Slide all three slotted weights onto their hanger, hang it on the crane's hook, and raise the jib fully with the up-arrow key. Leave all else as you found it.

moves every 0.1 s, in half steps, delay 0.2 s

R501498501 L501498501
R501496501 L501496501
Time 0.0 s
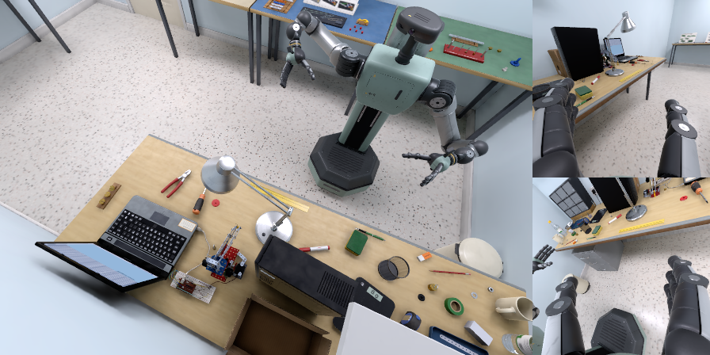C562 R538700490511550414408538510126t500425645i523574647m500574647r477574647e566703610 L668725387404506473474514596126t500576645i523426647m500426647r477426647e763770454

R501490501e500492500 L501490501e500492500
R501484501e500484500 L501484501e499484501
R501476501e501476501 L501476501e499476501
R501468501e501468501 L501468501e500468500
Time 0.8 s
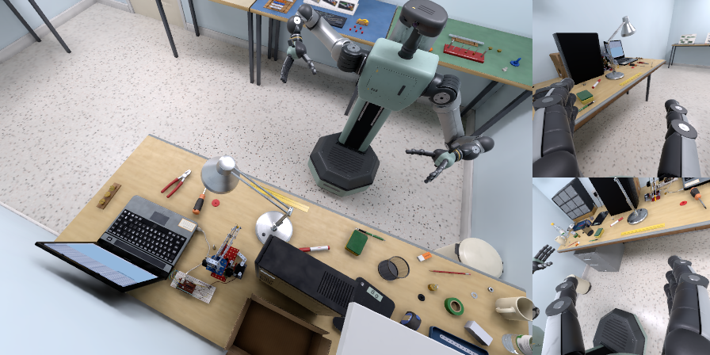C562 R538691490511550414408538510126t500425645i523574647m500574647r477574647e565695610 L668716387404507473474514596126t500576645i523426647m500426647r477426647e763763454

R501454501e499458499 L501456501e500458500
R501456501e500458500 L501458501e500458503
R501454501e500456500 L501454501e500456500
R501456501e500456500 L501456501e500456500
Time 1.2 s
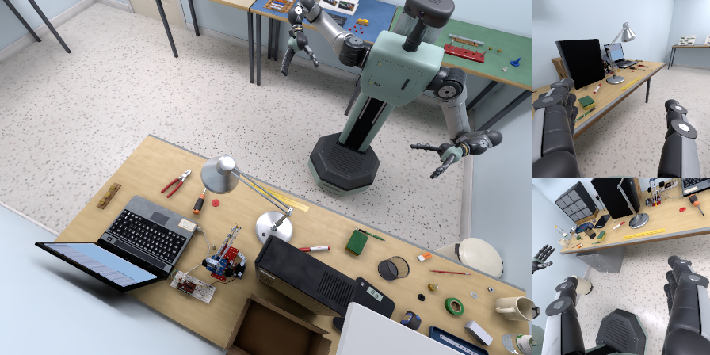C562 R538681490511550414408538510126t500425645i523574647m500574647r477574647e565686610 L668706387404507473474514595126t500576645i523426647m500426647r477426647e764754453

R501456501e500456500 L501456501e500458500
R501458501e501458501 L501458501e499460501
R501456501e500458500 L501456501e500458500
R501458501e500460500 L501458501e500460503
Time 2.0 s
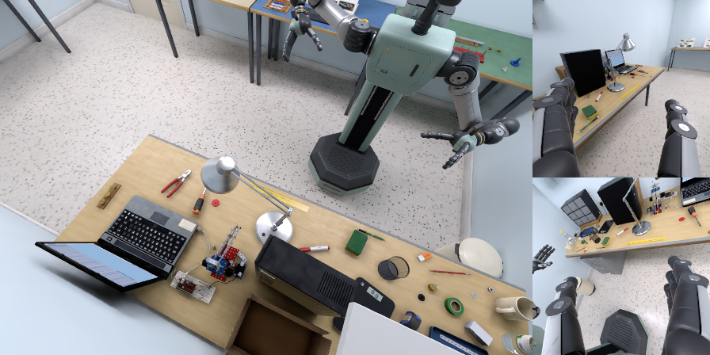C562 R538662490511550414408538510126t500425645i523574647m500574647r477574647e565667610 L668687387404507473474514595126t500576645i523426647m500426647r477426647e764735453

R501458501e500458500 L501458501e499460501
R501454501e500458500 L501454501e500458500
R501458501e500458500 L501456501e500458500
R501458501e500458500 L501458501e500458500
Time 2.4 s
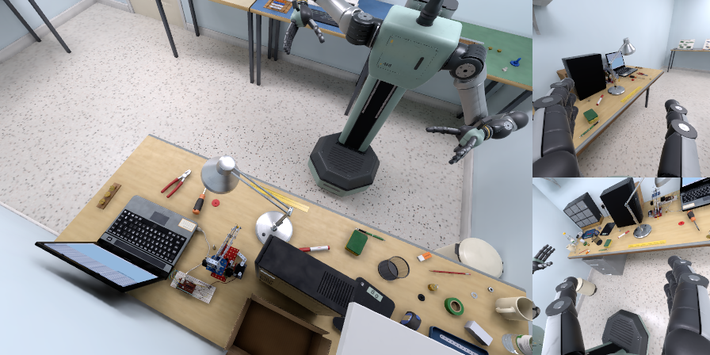C562 R538653490511550414408538510126t500425645i523574647m500574647r477574647e565658610 L668679387404507473474514595126t500576645i523426647m500426647r477426647e764726453

R501456501e500458500 L501458501e500458500
R501456501e500458500 L501456501e500458500
R501458501e500458500 L501458501e500458500
R501460501e501460501 L501460501e500460503
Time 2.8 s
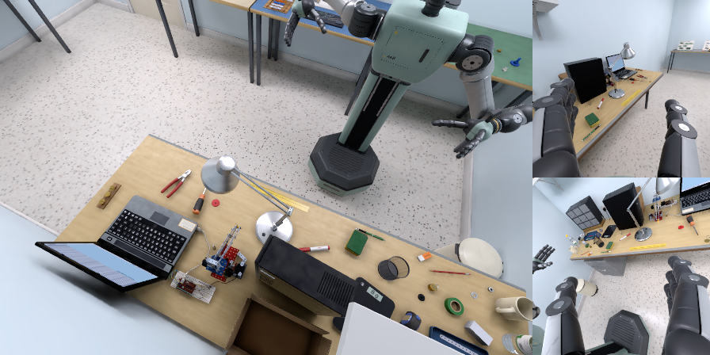C562 R538645490511550414408538510126t500425645i523574647m500574647r477574647e565649610 L668670387404507473474514596126t500576645i523426647m500426647r477426647e764717453

R501458501e500458500 L501458501e499460501
R501454501e500458500 L501454501e500458500
R501456501e500458500 L501456501e500458500
R501456501e500458500 L501458501e500458500
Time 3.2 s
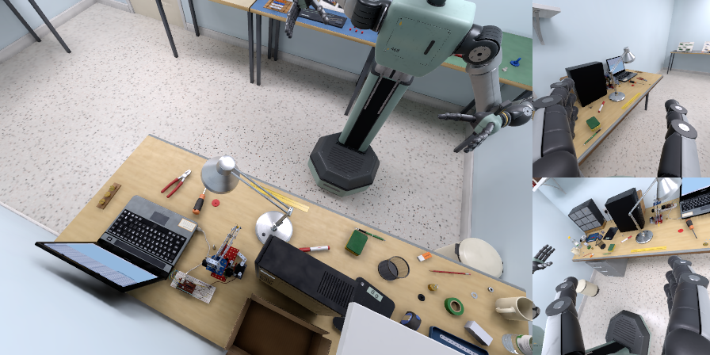C562 R538635490511550414408538510126t500425645i523574647m500574647r477574647e565640610 L668660387404507473474514595126t500576645i523426647m500426647r477426647e764708453

R503458503e500460500 L501458501e500458500
R503460503e501460501 L501460501e500460503
R501466501e503462503 L501466501e499464507
R501474501e503468503 L501476501e498470509
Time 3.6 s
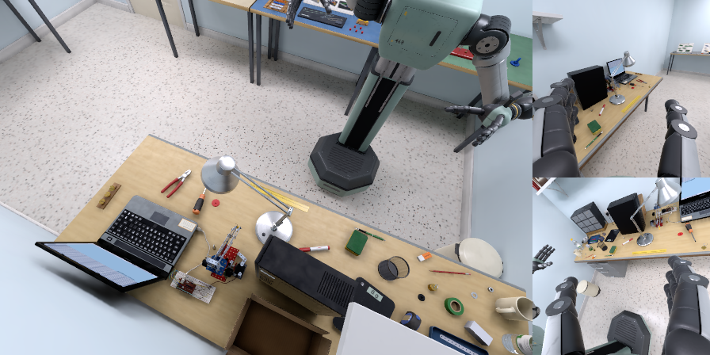C562 R538627490511550414408538510126t500425645i523574647m500574647r477574647e565631610 L668652387404507473474514596126t500576645i523426647m500426647r477426647e764698453

R501484501e503480503 L501484501e499482504
R501490501 L501490501e500492500
hold
hold
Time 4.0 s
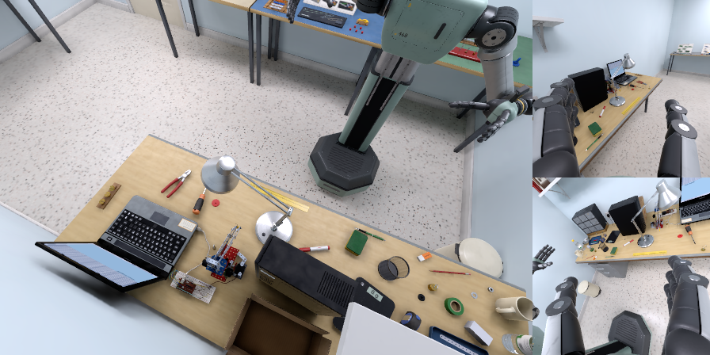C562 R538622490511550414408538510126t500425645i523574647m500574647r477574647e566624610 L667647387404507473474514596126t500576645i523426647m500426647r477426647e763692454

hold
hold
B501497501
B503492503
B505486506
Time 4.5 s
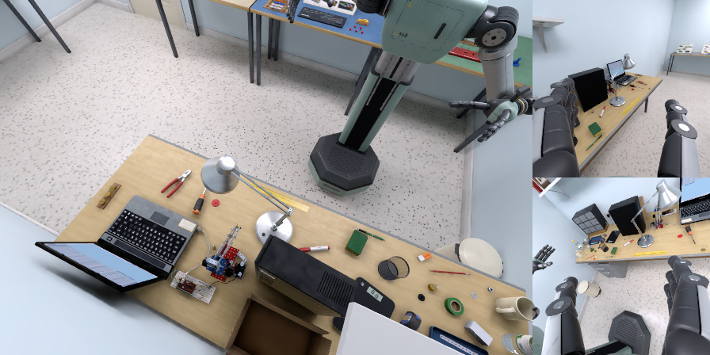C562 R538621490511550414408538510126t500425645i523574647m500574647r477574647e566624610 L667646387404507473474514595126t500576645i523426647m500426647r477426647e763692454

L496498502 B506481508
B508476509
B510472511
B511468513
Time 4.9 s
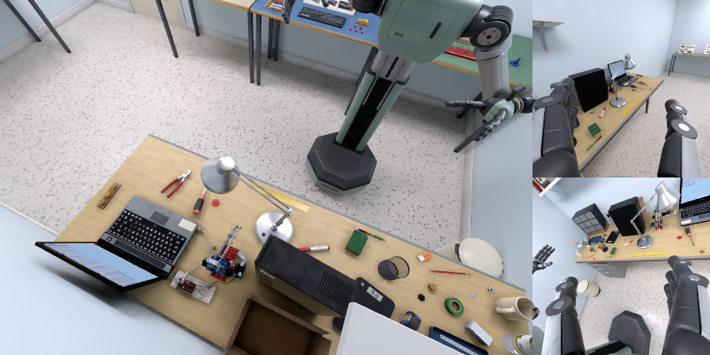C562 R533621488512550414408537509126t500425645i523574647m500574647r477574647e559624610 L665647387404506471472514595126t500576645i523426647m500426647r477426647e759692456

B513462515
R499500501 B514458516
B516454518
B517452519
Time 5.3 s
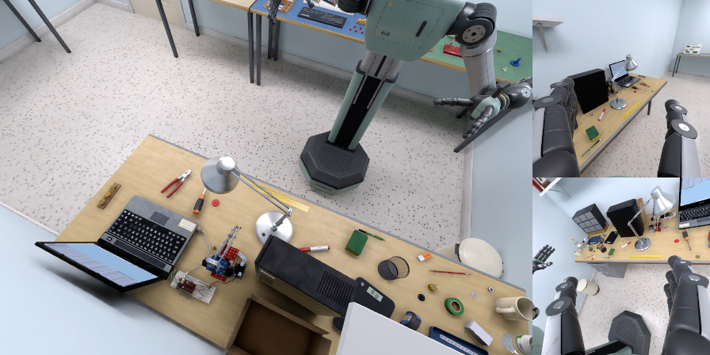C562 R518621485516550415407537505126t500425645i523574647m500574647r477574647e541624607 L654646390406506467468514594126t500576645i523426647m500426647r477426647e747692462

B519447521
B520444523
B521441523
B522439524
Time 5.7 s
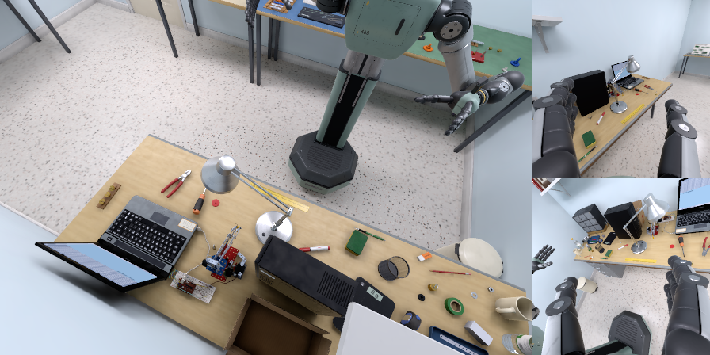C562 R497621479521550416407538499126t500425645i523574647m500574647r477574647e514624603 L639646392408506461462514592126t500576645i523426647m500426647r477426647e728692469

B522436525
B523435526
B524433527
B525431528
